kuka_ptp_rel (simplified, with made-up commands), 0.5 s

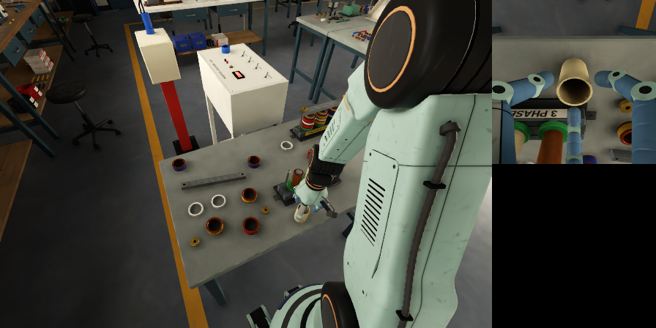R joints 27 17 138 11 20 -97, 270 -149 71, 0 0 -100, 50 87 0, 55, tips 0 -35 146, 31 18 146, -30 18 147. Torso joints 282. Base. Camera 43 178 709, 59 -27 -76, -42 -91 0

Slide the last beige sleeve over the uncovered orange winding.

PTP_REL {A1 -0.26, A2 4.60, A3 -0.13, A4 3.06, A5 -4.13, A6 -2.97}
GRIP(55.2)
